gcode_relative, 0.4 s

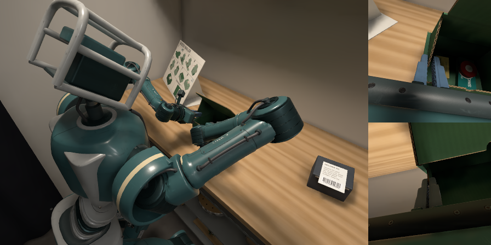R 487 -107 120, 89 3 -46, -4 100 -1, 2. L 484 88 118, 89 2 -45, 1 -100 -2, 10. Base. Camera -88 -502 687, 51 62 -60, 76 -65 -3

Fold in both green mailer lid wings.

T1 G91 G1 X0.6 Y0.9 Z-0.7 A0.0 B0.0 C0.0 S0.0
T2 G91 G1 X-6.2 Y0.0 Z4.0 A0.1 B0.3 C0.0 S18.0
